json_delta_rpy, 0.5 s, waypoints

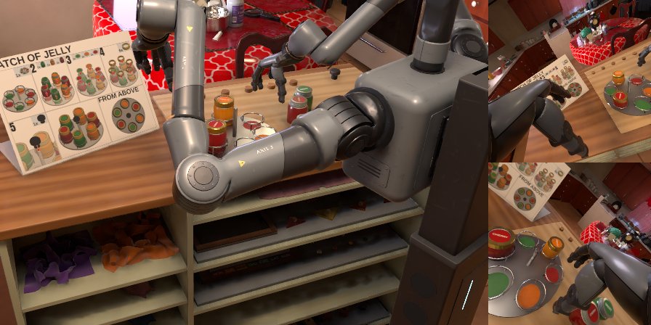R 543 -48 153, 1 -1 -100, 100 1 1, 80, tips 17 -2 123, 28 95 124, 6 95 125, -13 41 66. L 502 339 318, -3 -18 -98, -98 17 0, 95, tips 16 9 123, 29 -102 125, 6 -102 124, -13 -40 67. Base. Camera -515 1004 870, 62 -57 -54, -65 -76 4

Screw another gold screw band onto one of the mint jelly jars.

{"right": {"position": {"x": 0.1, "y": 0.1, "z": -0.1}, "rotation": {"roll": 0.0, "pitch": 0.0, "yaw": -0.1}, "thumb": {"thumb_x": 0.4, "thumb_y": -0.2, "thumb_z": -0.1}, "index": {"index_x": 0.1, "index_y": -0.1, "index_z": 0.0}, "middle": {"middle_x": 0.0, "middle_y": 0.1, "middle_z": 0.0}, "ring": {"ring_x": -0.2, "ring_y": 0.0, "ring_z": 0.1}}, "left": {"position": {"x": -0.5, "y": 0.2, "z": -0.1}, "rotation": {"roll": 0.0, "pitch": -0.1, "yaw": 0.0}, "grip": 0.98, "thumb": {"thumb_x": 0.1, "thumb_y": 0.1, "thumb_z": 0.0}, "index": {"index_x": -0.3, "index_y": 0.4, "index_z": 0.1}, "middle": {"middle_x": 0.0, "middle_y": -0.5, "middle_z": 0.1}, "ring": {"ring_x": -0.1, "ring_y": 0.0, "ring_z": 0.1}}, "base": {"forward": -20.8, "left": 2.1, "turn_left": -11.7}}
